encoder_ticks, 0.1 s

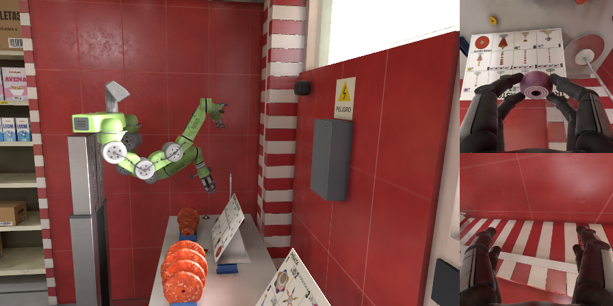R joints -19 54 50 45 72 -98 9, 647 178 773, 45 86 -26, 12 23 97, 126, tips 18 -74 147, 18 74 147, -18 74 147, -18 -74 147. L joints -13 -12 73 65 42 -125 -40, 578 98 324, 42 -5 -91, 10 99 -1, 39, tips 19 28 146, 18 -28 146, -18 -27 146, -18 26 146. Torso joints 772. Base. Camera 484 -1673 864, 11 98 -17, 99 -11 1
1826,2667,2617,2555,2864,932,2152,126,18,-74,147,18,74,147,-18,74,147,-18,-74,147,1904,1912,2878,2785,2520,622,1592,39,19,28,146,18,-28,146,-18,-27,146,-18,26,146,772,0,0,2048

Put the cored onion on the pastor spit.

1826,2667,2617,2555,2865,932,2153,126,18,-74,147,18,74,147,-18,74,147,-18,-74,147,1963,1982,2890,2723,2548,593,1589,24,18,19,144,18,-15,143,-18,-13,142,-18,12,143,772,0,0,2048
